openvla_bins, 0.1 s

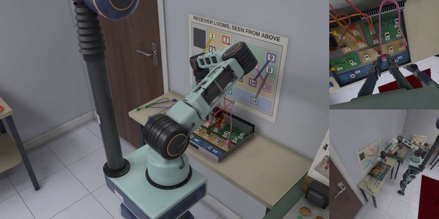R 211 35 1494, 21 87 44, 63 23 -75, 18. Base. Camera 991, -6 -84 -55

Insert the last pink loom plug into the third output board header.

131 128 127 139 132 119 0 128 128 128
